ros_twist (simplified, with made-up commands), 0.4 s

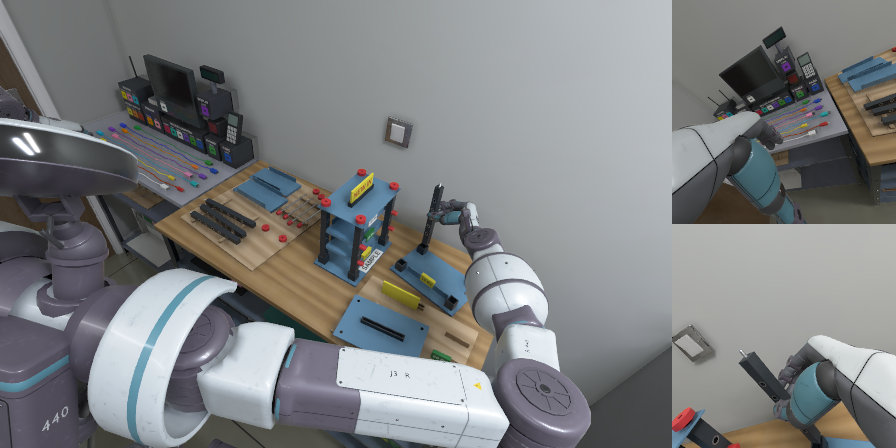R 772 -568 193, 48 74 -47, 85 -53 4, 14, tips 21 39 153, 33 74 154, 9 73 154. L 600 550 242, -1 0 -100, -100 0 1, 119, tips 21 14 152, 30 -130 154, 6 -130 154. Base. Camera -126 -452 890, 72 16 -67, 26 -96 5

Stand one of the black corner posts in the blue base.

right_twist: {linear: {x: 0.000, y: -0.004, z: -0.033}, angular: {x: 0.10, y: 0.00, z: 0.02}}
right_gripper: {position: 0.000}
right_thumb: {thumb_x: 0.000, thumb_y: 0.000, thumb_z: 0.000}
right_index: {index_x: 0.000, index_y: 0.000, index_z: 0.000}
right_middle: {middle_x: 0.000, middle_y: 0.000, middle_z: 0.000}
left_twist: {linear: {x: 0.000, y: 0.000, z: 0.000}, angular: {x: 0.00, y: 0.00, z: 0.00}}
left_gripper: {position: 0.119}
left_thumb: {thumb_x: 0.000, thumb_y: 0.000, thumb_z: 0.000}
left_index: {index_x: 0.000, index_y: 0.000, index_z: 0.000}
left_middle: {middle_x: 0.000, middle_y: 0.000, middle_z: 0.000}
cmd_vel: {linear: {x: 0.000, y: 0.000}, angular: {z: 0.000}}
